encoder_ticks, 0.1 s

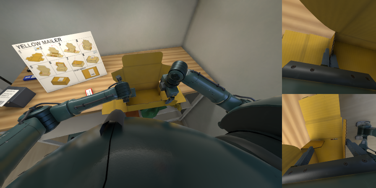R joints 28 45 -38 124 47 -103 139, 396 -223 853, 20 0 -98, -98 -2 -19, 105. L joints 54 16 -82 101 27 -88 79, 460 0 808, 49 -2 -87, -3 -100 0, 2. Torso joints 384. Base. Head -13 54. Camera 100 -16 1302, 58 -13 -80, -22 -98 0
2367,2564,1620,3456,2583,878,3635,105,2661,2234,1119,3197,2355,1049,2947,2,384,0,0,2048,1905,2659

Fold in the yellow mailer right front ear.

2352,2560,1610,3438,2563,904,3626,101,2657,2233,1116,3180,2360,1063,2939,0,383,0,0,2048,1905,2658
